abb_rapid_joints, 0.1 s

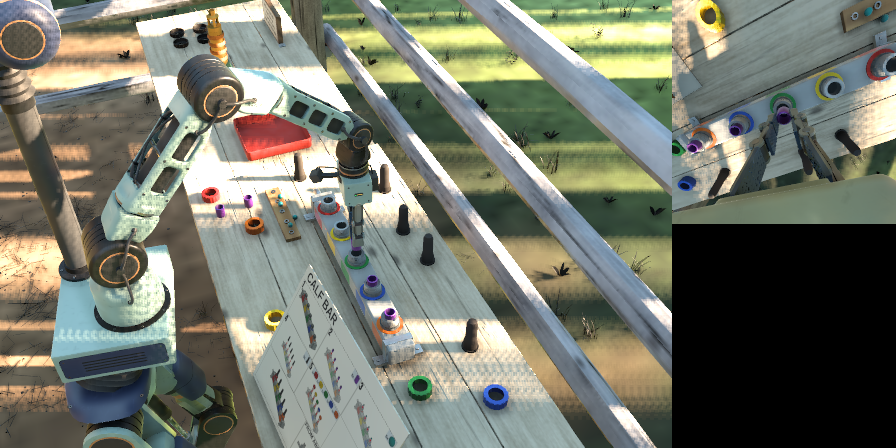R joints -12 35 9 97 -7 49 24, 518 167 142, 0 0 -100, 0 100 0, 23. Torso joints 396. Base. Camera 291 -1075 1268, 11 75 -65, 98 -19 -5
MoveAbsJ [-12.0,34.6,9.1,97.3,-6.6,48.7,24.0], vmax, fine, tool0;
g_MoveTo 22.7;
Set_torso [395.7];
Set_base [0.0,0.0,0.0];

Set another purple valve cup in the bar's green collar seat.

MoveAbsJ [-12.0,35.0,9.0,97.7,-6.7,47.9,24.0], vmax, fine, tool0;
g_MoveTo 19.9;
